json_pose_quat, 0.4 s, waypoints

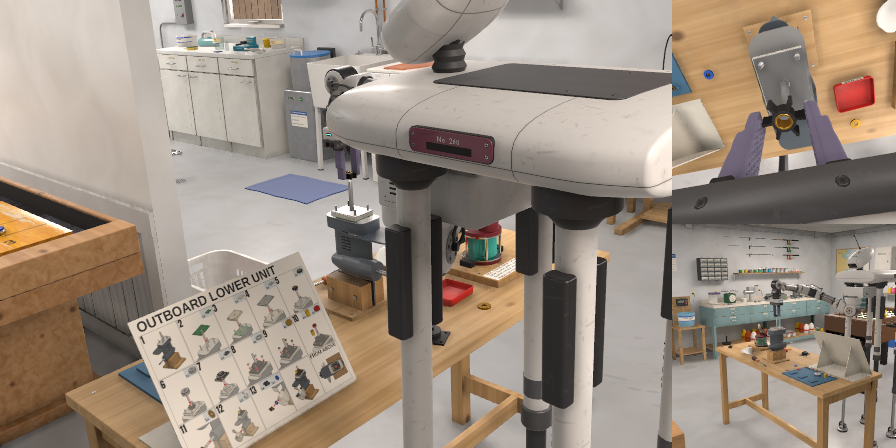R 751 -286 358, 0 0 -100, 6 -100 0, 37. Base. Camera -610 892 858, 73 -60 -33, -65 -75 -7
{"arm": {"position": [0.751, -0.286, 0.358], "rotation": [0.002, 1.000, 0.030, 0.000], "gripper": 0.037}, "base": [0.000, 0.000, 0.000]}

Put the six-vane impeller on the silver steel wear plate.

{"arm": {"position": [0.750, -0.286, 0.344], "gripper": 0.035}}
